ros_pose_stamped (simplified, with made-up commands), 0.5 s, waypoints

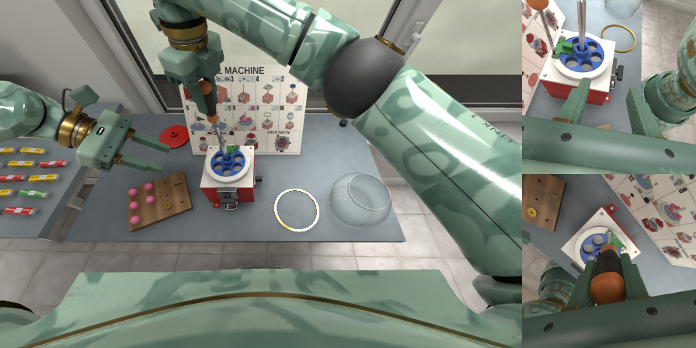R 500 120 296, 1 1 -100, 87 -50 0, 29. L 389 226 236, -2 -80 -60, -100 2 0, 46. Base. Head 0 60. Camera 157 0 558, 50 0 -86, -1 -100 0
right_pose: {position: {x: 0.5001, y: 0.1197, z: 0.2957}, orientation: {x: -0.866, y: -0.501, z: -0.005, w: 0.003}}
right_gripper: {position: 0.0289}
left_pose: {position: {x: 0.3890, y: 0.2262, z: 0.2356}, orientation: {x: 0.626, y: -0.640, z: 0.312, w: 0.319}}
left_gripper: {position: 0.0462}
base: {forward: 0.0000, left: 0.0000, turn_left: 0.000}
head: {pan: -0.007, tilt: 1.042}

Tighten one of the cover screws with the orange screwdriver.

right_pose: {position: {x: 0.5022, y: 0.1176, z: 0.2930}, orientation: {x: -1.000, y: 0.025, z: -0.004, w: 0.002}}
right_gripper: {position: 0.0190}
left_pose: {position: {x: 0.3892, y: 0.2260, z: 0.2355}, orientation: {x: 0.626, y: -0.640, z: 0.312, w: 0.319}}
base: {forward: 0.0002, left: -0.0002, turn_left: 0.000}
